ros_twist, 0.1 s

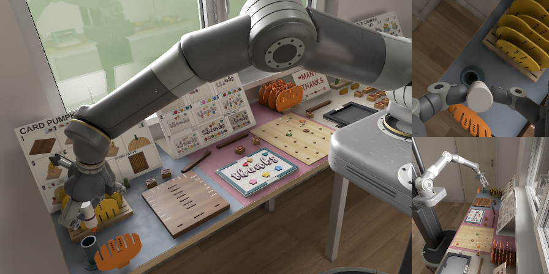R 420 704 160, 31 25 -92, 62 -78 0, 26, tips 0 -27 158, 30 107 171, 0 22 160, -30 111 168. Base. Camera -277 681 701, 78 -37 -51, -48 -87 -10

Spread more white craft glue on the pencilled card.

twist: {linear: {x: -0.001, y: -0.250, z: 0.023}, angular: {x: -0.01, y: 0.02, z: 0.44}}
gripper: {position: 0.011}
thumb: {thumb_x: 0.000, thumb_y: 0.000, thumb_z: 0.000}
index: {index_x: 0.000, index_y: 0.000, index_z: 0.000}
middle: {middle_x: 0.000, middle_y: 0.000, middle_z: 0.000}
ring: {ring_x: 0.000, ring_y: 0.000, ring_z: 0.000}
cmd_vel: {linear: {x: 0.000, y: 0.000}, angular: {z: 0.00}}
